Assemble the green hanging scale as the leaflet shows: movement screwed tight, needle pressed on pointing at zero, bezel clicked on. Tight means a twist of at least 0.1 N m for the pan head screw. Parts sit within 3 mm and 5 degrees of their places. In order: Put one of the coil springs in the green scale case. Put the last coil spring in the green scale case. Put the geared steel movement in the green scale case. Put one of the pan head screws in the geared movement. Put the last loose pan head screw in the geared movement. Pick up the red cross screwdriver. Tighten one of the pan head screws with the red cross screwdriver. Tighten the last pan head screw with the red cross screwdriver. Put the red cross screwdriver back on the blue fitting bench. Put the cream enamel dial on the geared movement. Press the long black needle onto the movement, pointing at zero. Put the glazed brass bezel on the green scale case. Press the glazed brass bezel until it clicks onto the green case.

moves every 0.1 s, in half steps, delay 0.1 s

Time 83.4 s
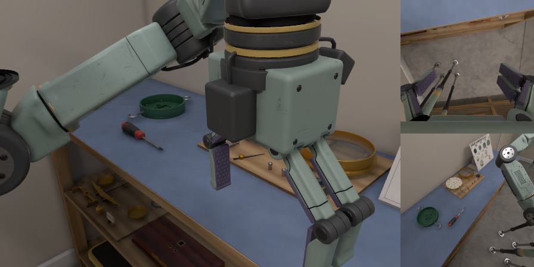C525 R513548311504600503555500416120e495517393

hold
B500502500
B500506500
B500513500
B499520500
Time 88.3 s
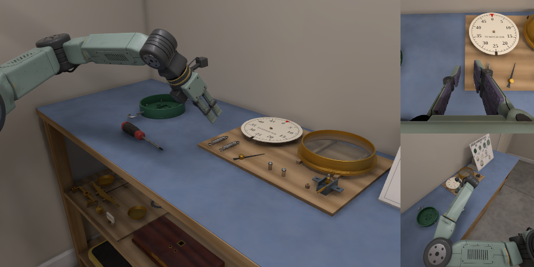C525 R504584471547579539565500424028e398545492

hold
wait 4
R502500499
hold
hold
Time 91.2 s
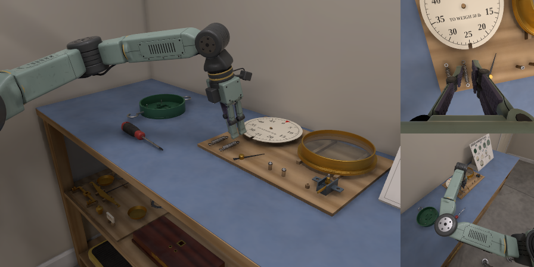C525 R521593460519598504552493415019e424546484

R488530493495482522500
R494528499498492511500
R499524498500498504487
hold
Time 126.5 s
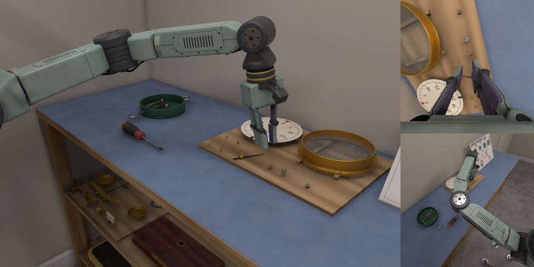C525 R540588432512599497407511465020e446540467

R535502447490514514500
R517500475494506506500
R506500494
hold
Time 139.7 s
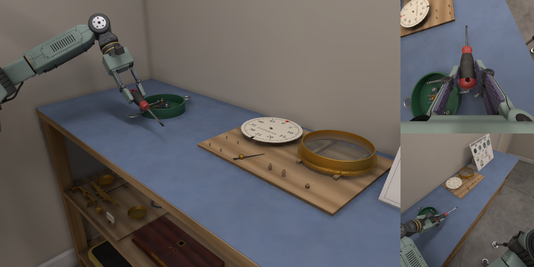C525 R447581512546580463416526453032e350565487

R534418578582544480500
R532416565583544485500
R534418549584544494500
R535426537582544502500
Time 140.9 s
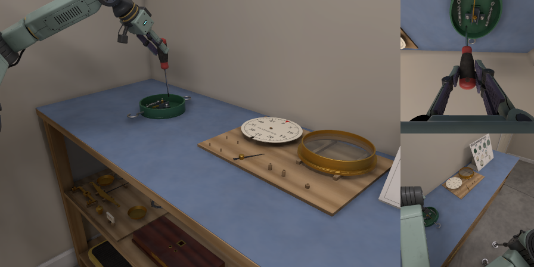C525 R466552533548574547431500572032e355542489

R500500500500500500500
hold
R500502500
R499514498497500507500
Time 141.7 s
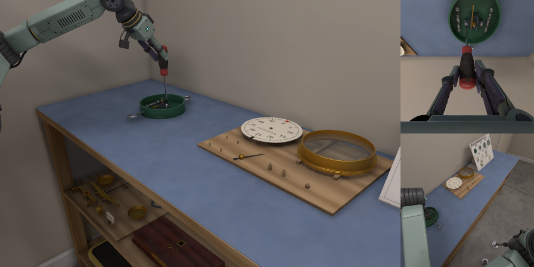C525 R466557532544578544431498572032e357543489

hold
hold
R501500502490498511500
R502500503478498521500
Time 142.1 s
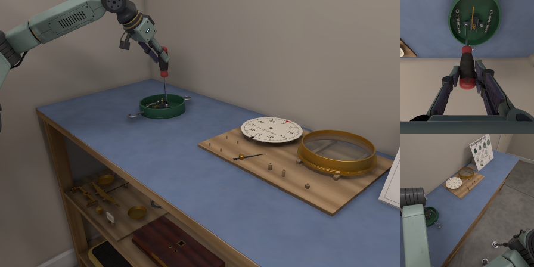C525 R466558532544578544431498572032e357543489

R502500503472500527500
R502500503472500530500
R504500502472500530500
R505502504472500527507
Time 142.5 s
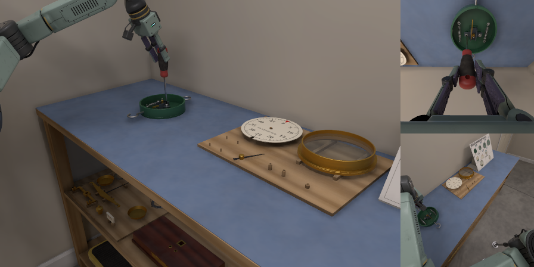C525 R467557533529591530431498572032e368535491

R503502505472500527500
R503502505472500527500
R505502504475500528500
R506502501479500523500
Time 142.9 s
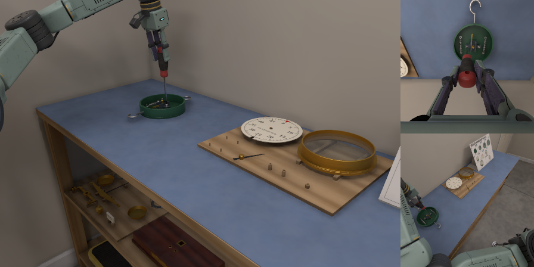C525 R467557534511599511431500573032e385530490

R503500501488500515500
R500502500494500506500
hold
R498502501500500500490
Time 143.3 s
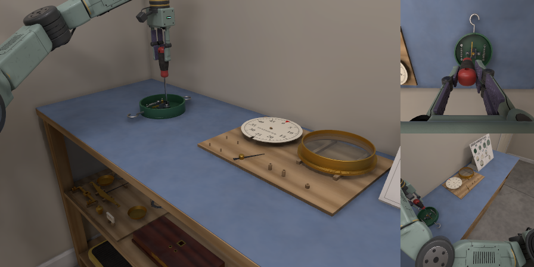C525 R468557534500600500432500573032e396528489

hold
hold
hold
hold
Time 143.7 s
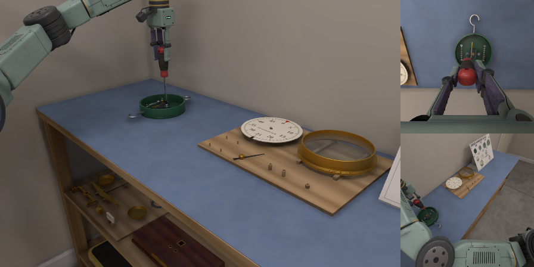C525 R468557534500600500432500573031e396528489

hold
R501504502
R501506502
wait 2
R500500500
R500494500500492500500
R500494500500454500500
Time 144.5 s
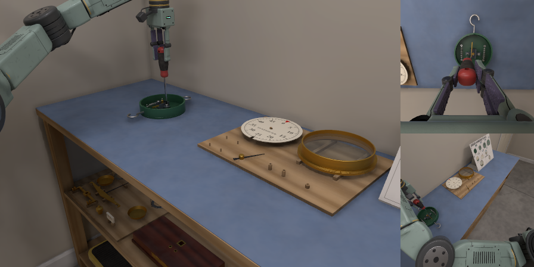C525 R468557534500600500431500573031e396528489

R500494500500414500500
R499498498502390499500
R501500502500388500500
R502500499500388500500
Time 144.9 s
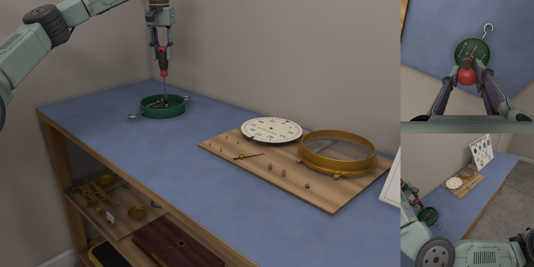C525 R468556534500600501402500521031e396527489

R502498499500390500500
R501498502500386500500
R501500502500384500500
R503500501500386500500
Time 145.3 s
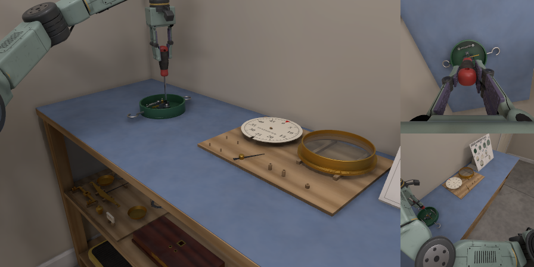C525 R468556534500600500417500445031e396525488

R499500498502388499500
R499498498502388499500
R499500503500388500500
R498500501499384498500
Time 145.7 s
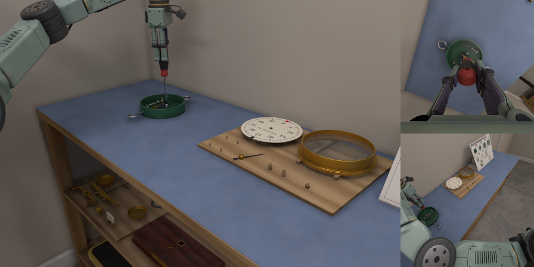C525 R468556534500600501482501402031e396524488

R501500502500388500500
R500498500500388500500
R502500499500386500500
R498500501500388500500e494500499
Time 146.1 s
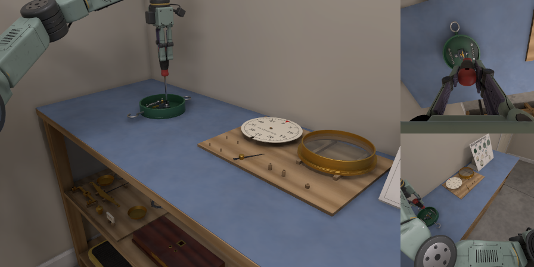C525 R468556534500600500558500419031e396522487

R498500501500388500500
R500500500500384500500
R498500501500384500500
R499498498502386499500
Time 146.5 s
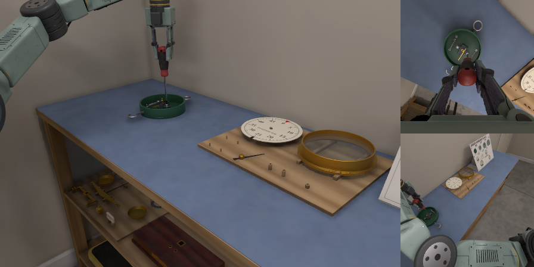C525 R468556534500600500599500486031e396522487

R498500497502388499500
R500500500500386500500
R497500499499392498500
R502500499500430500500
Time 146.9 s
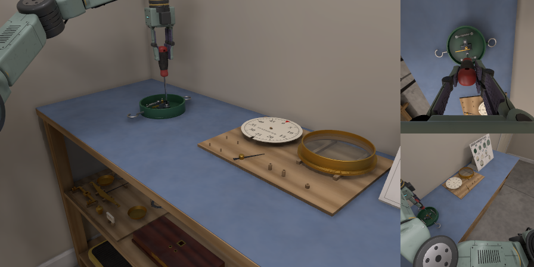C525 R468556534500600500580500560031e395520486

R500498500500472500500
hold
R500500500
hold
R498504501
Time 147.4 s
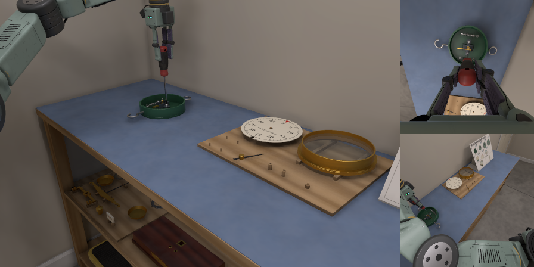C525 R468556534500600500565500576031e395519486

R498508504500508500500
R499506503500544500500
R500504504500586500500
R499504503502608499500
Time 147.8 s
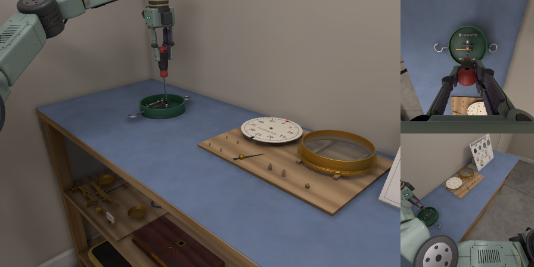C525 R468557535500600500579500562031e395519486

R499504503502614499500
R501504502502616499500
R506504501501616502500
R506504501501616502500
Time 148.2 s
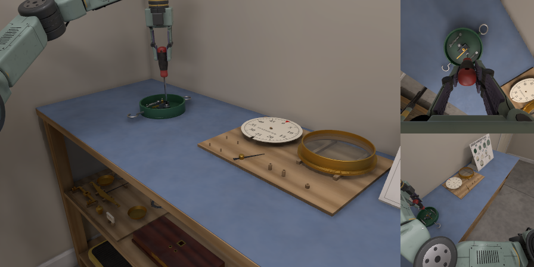C525 R468557535500600500599500488031e395521487

R502504503500616500500
R499504503499616498500
R498504501501614497500
R501504497502616499500
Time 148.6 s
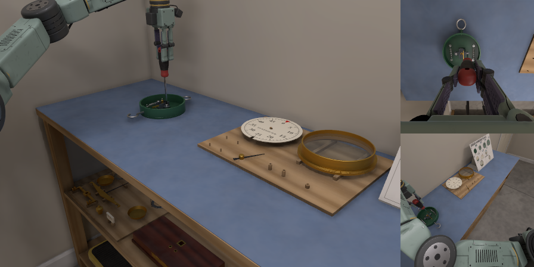C525 R468557535500600500560500420031e397523487

R503504501500616500500
R501504502500616500500
R502504499500614500500
R501504497502616499500
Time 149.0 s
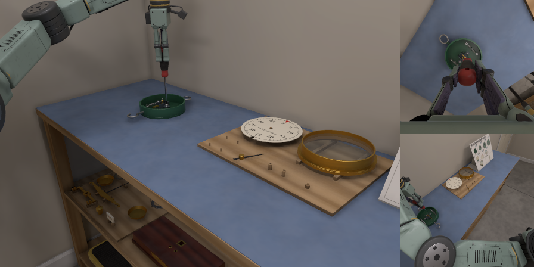C525 R468557535500600500484500401031e397524488

R500504500500616500500
R500504500500616500500
R500504500500614500500
R500504500500614500500
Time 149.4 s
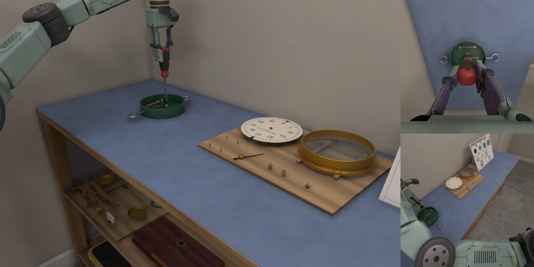C525 R468557534500600500418500443031e396526488

R498504501500614500500
R498504501500616500500
R498504501500616500500
R498504501500614500500
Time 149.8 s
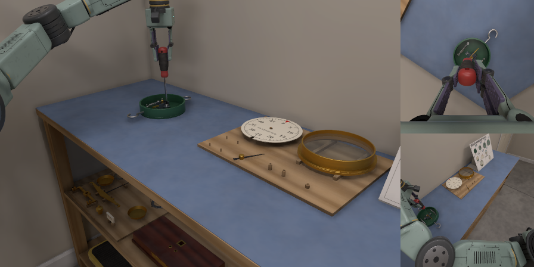C525 R468557534500600500402500519031e396527489

R498504497503608501500
R497504499502572499500
R499504503500528500500
hold
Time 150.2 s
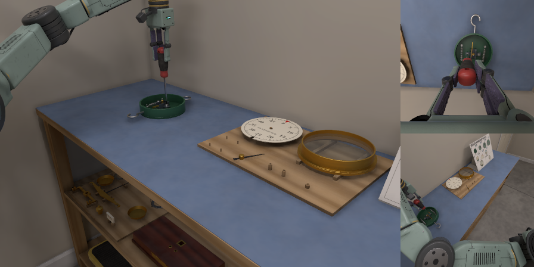C525 R468557534501600500430500572031e395527489

hold
R500498500
R501494502500494500500
R501494502500456500500
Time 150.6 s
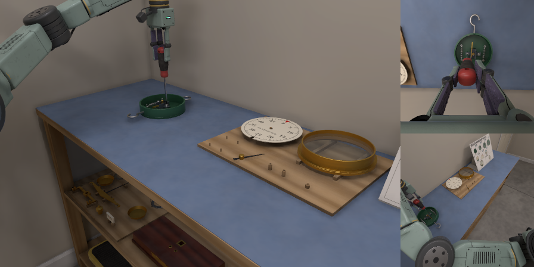C525 R468557534500600500431500572031e396527489

R499496498502412499500
R499498498502390499500
R502498499500384500500
R506500501498386501500
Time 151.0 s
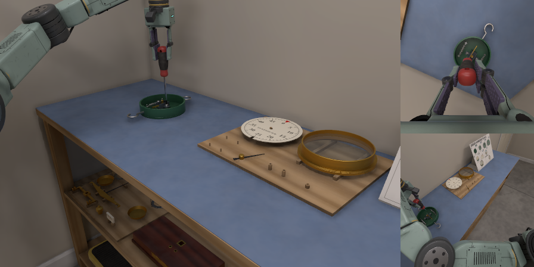C525 R468556534501600501402500521031e396526489

R503500501500382500500
R500500500502386499500
R500500500502386499500
R499500503499384498500e503500501
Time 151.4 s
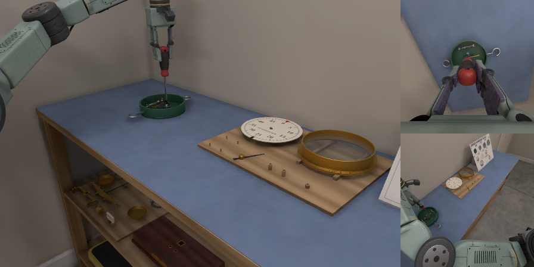C525 R468556534500600501418501442031e396525488

R499500503499384498500
R499500503500384500500
R499500503500382500500
R499498503500384500500
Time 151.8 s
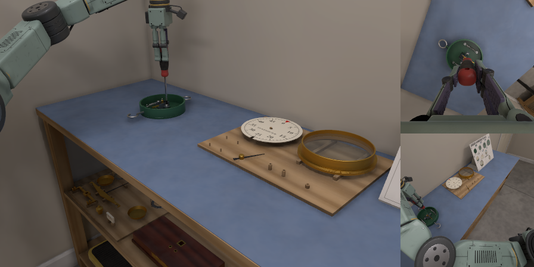C525 R468557535500600500486500401031e396525488

R499498503500384500500
R498500501500386500500
R498500501500384500500
R498500501500382500500
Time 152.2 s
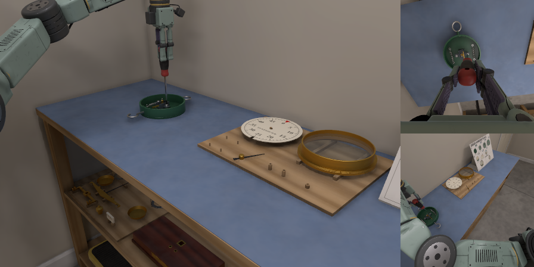C525 R468557535500600500562500422031e397523487

R496500498502382499500
R496500498502386499500
R498500501500384500500
R500500500500382500500
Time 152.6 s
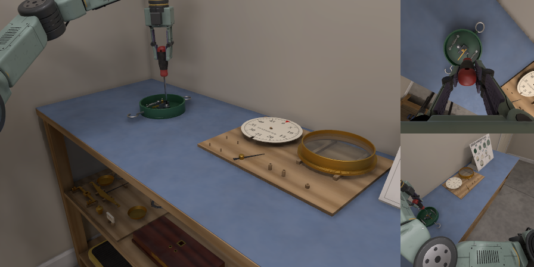C525 R468557535501600500600499493031e395521487

R499500498500382500500
R496500498502382499500
R498500501500392500500
R503504498501430502500
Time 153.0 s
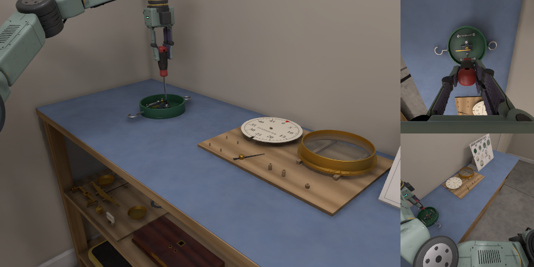C525 R467557535501600500573499569031e395519486

R503508501501480502500
R500506500503542501500
R497506502502588499500
R500504504500612500500
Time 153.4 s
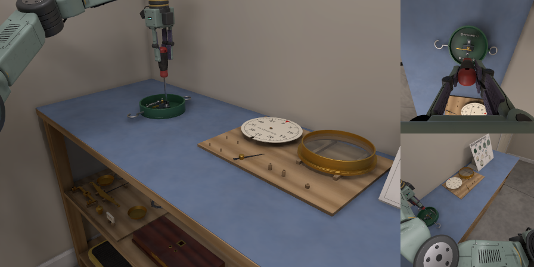C525 R468557534500600500572500569031e395519486

R502504503501616502500
R502504503501620502500
R501504502503620501500
R500504504500618500500
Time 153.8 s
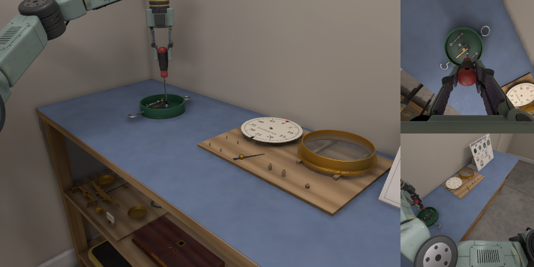C525 R468557535500600500600500496031e395521487

R502504503500620500500
R503504501501618502500
R502504499503616501500
R501504502500618500500
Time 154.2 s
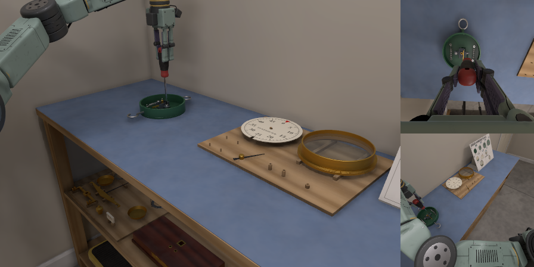C525 R468557535500600501565501424031e396523487

R501504502500618500500
R501504502500618500500
R501504502500618500500
R501504502500618500500
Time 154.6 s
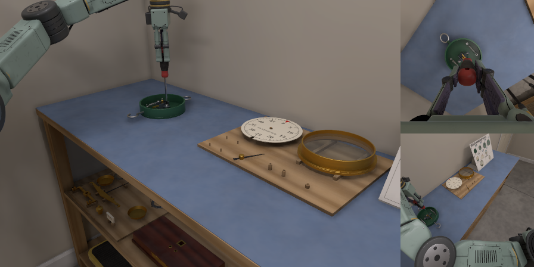C525 R468557535500600500488500401031e396524488

R501504497503618501500
R501504497503618501500
R498504501500618500500
R498504501500618500500
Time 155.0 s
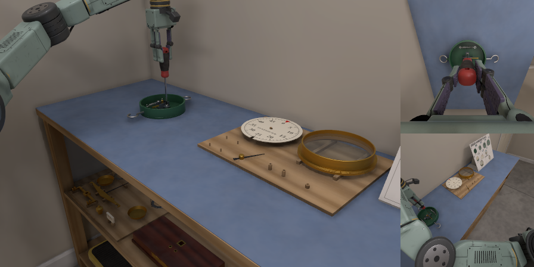C525 R469557534500600501420500440031e396525488

R498504501500620500500
R500504500501618502500
R500504500501618502500
R497504502500620500500
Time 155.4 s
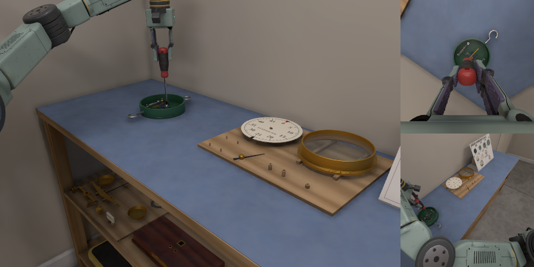C525 R468557534500600500402500518031e396526488

R497504502500612500500
R499504503500574500500
R500504500503532501500
hold
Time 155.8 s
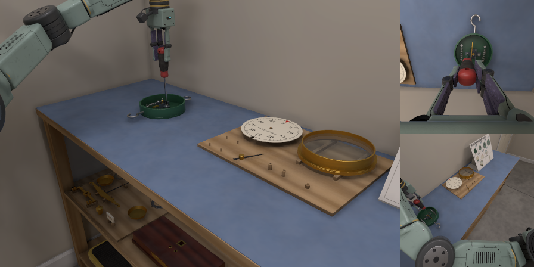C525 R468557534500600500431500572031e396527489

R500504500
hold
R500498500
R499494503500494500500
R502494503500456500500
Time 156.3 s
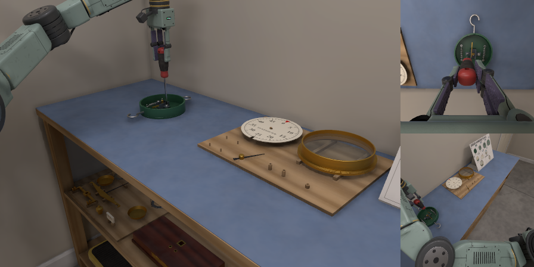C525 R468557534500600501431499573031e396527489

R500496500502412499500
R502498499502388499500
R499500503499384498500
R501500502499384498500e503502501
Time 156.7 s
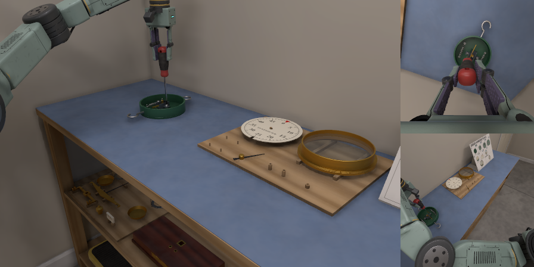C525 R468557534500600501405499530031e396526488

R503500501500384500500
R503500501500384500500
R502500503500384500500
R500500500502382499500
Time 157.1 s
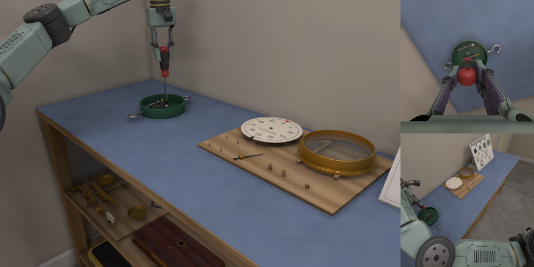C525 R469557534500600500412500452031e397526488

R500498500502384499500
R500500500502384499500
R498500504499386498500
R498500504499384498500
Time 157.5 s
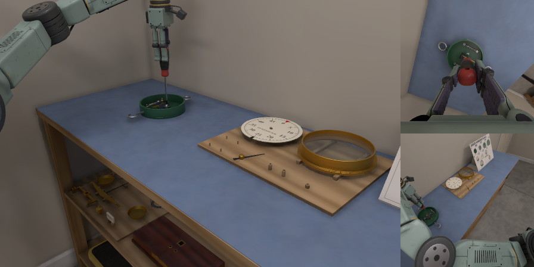C525 R469557534500600501476501403031e397525488

R496498505499384498500
R498500501500384500500
R498500501500386500500
R498500501500386500500
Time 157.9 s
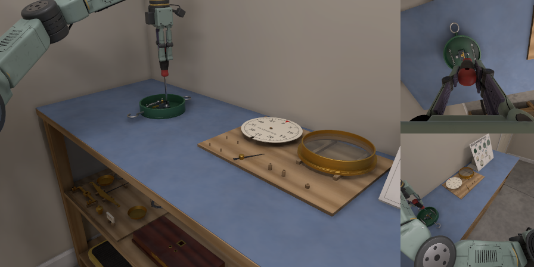C525 R468557535500600500556500417031e396523487

R498500501500386500500
R500500500501382502500
R498500497503386501500
R498500497503384501500
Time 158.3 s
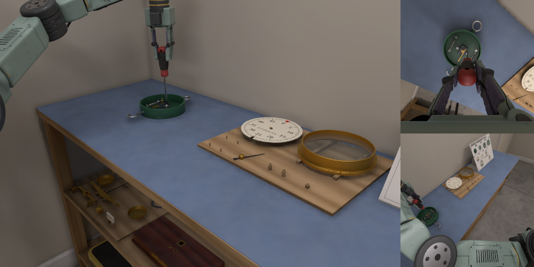C525 R468557535500600500598500483031e396522487

R496500498502386499500
R500500500500384500500
R500500500500392500500
R500504500500428500500
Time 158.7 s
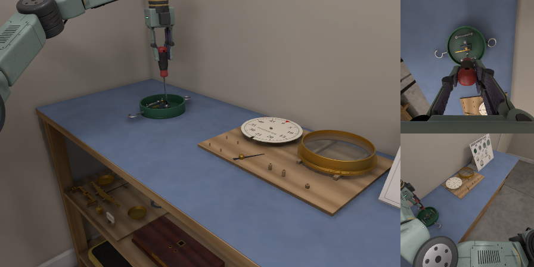C525 R468557535500600500580500560031e395519486

R497506499502478499500
R499506503500540500500
R502506503501586502500
R502504503501612502500
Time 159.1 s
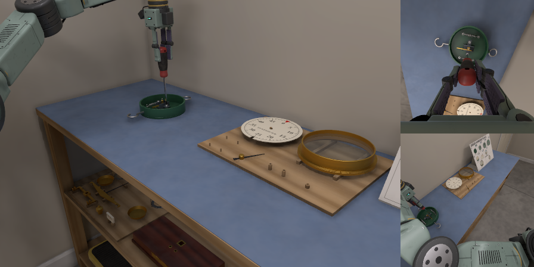C525 R467557534501600500566500575031e394519486

R502504499503618501500
R502504503500618500500
R500504504500616500500
R500504504500618500500
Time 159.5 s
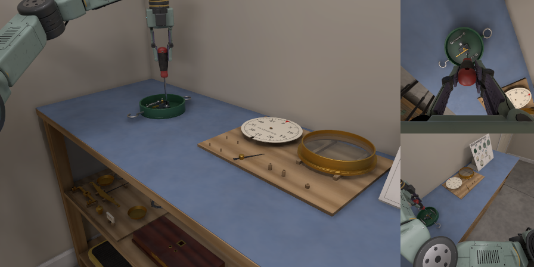C525 R468557535500600500600500506031e395521487

R500504500502620499500
R504504500501620502500
R503504501501616502500
R503504501501616502500
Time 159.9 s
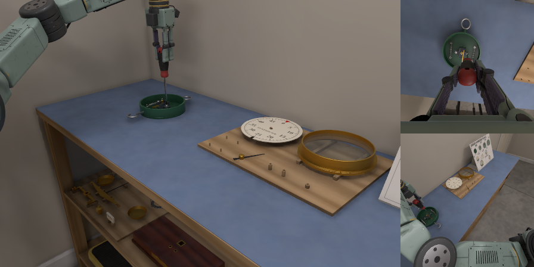C525 R468557535500600500572500430031e396523487

R501504502500616500500
R501504502500616500500
R501504502500620500500
R497504499502616499500
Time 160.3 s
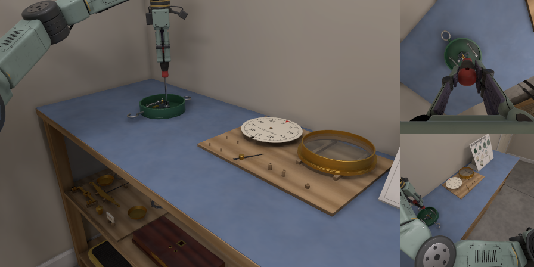C525 R469557535500600500498500400031e397524488

R501504497503620501500
R502504499501616502500
R500504500501616502500
R498504501500616500500
